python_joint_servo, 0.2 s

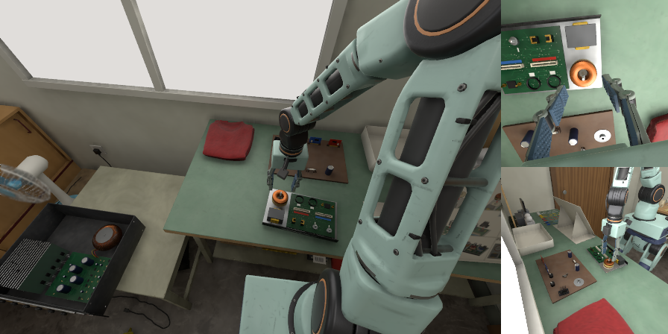R joints 12 26 27 125 -21 33 28, 409 80 95, 0 1 -100, -3 100 1, 65. Torso joints 367. Base. Camera -5 143 697, 62 7 -78, 11 -99 0
arm.servo_j([0.201, 0.456, 0.464, 2.185, -0.364, 0.568, 0.495])
arm.gripper.move(0.065)
torso.move(0.367)
base.move(0.000, 0.000, 0.000)

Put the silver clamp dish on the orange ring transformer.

arm.servo_j([0.218, 0.524, 0.488, 2.031, -0.378, 0.668, 0.461])
arm.gripper.move(0.032)
